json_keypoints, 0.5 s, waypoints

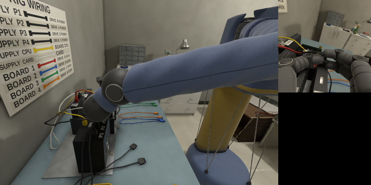R 236 -984 971, -96 -1 -29, -8 97 22, 0, tips 0 -13 158, 15 4 160, -15 11 161. Base. Camera 787 -902 1231, -91 9 -41, 7 100 7
{"arm": {"points": [351.2, -982.7, 1005.6, 237.1, -993.8, 968.8, 235.5, -974.4, 973.3], "thumb": [0.0, -12.9, 158.4], "index": [15.2, 4.4, 159.8], "middle": [-15.2, 11.0, 160.6]}, "base": [0.0, 0.0, 0.000]}

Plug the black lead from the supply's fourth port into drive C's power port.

{"arm": {"points": [350.3, -982.4, 1005.7, 236.0, -993.5, 969.3, 234.4, -974.0, 973.8], "thumb": [0.0, -10.8, 157.4], "index": [15.2, 3.5, 159.9], "middle": [-15.2, 7.4, 159.1]}}
